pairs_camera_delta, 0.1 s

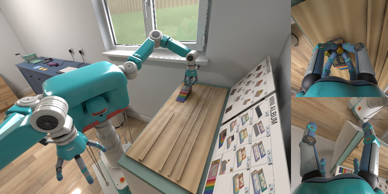R -205 216 452, 12 82 56, 79 -41 45, 126, tips 0 -73 123, 72 0 123, 0 72 123, -72 0 123. L 341 -99 1043, 12 82 56, 99 -5 -14, 23, tips 0 18 123, 18 0 123, 0 -18 123, -18 0 123. Base. Camera 611, -13 -82 -56

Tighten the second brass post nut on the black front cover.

R: position x=+0 y=+0 z=+0 | L: position x=+0 y=-2 z=-1 rotation rx=-3.5 ry=-22.8 rz=-16.0 grip=+1 thumb thumb_x=+0 thumb_y=+0 thumb_z=+0 index index_x=+0 index_y=+0 index_z=+0 middle middle_x=+0 middle_y=+0 middle_z=+0 ring ring_x=+0 ring_y=+0 ring_z=+0 | base forward=+0 left=+0 turn_left=+0.0
